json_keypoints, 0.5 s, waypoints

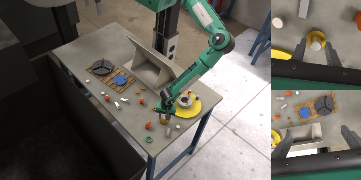R 501 5 1400, 0 0 -100, 0 -100 0, 110. L 442 554 902, 0 0 -100, 60 -80 0, 42. Base. Camera 1043 1001 2023, -42 -50 -76, -76 65 -1
{"right": {"points": [501.5, 5.6, 1520.0, 501.3, 70.4, 1399.9, 501.3, -59.6, 1400.2]}, "left": {"points": [442.5, 554.0, 1022.1, 460.9, 529.0, 902.1, 423.5, 578.9, 902.1]}, "base": [0.0, 0.0, 0.000]}

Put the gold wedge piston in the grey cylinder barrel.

{"right": {"points": [501.3, 5.3, 1520.1, 501.1, 70.2, 1400.1, 501.1, -59.8, 1400.2]}, "left": {"points": [442.4, 554.0, 1022.5, 448.4, 545.8, 902.5, 436.4, 561.8, 902.5]}, "base": [0.1, 0.2, 0.000]}
